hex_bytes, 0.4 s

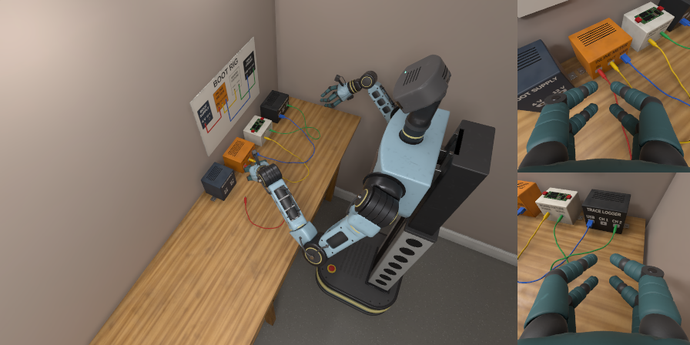R 244 992 1147, -77 61 19, 24 -1 97, 16, tips 19 -16 131, 19 16 131, -19 16 131, -19 -16 131. L -100 1004 755, -31 69 66, 90 0 43, 16, tips 19 16 131, 19 -16 131, -19 -16 131, -19 16 131. Base. Camera 1945, -7 80 59, 100 8 0

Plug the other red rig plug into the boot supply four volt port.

8027FC800800800800DB88008008008008008008008008008008008005B150265D63082D99DDC0800800800800800800800800800800800800800800800
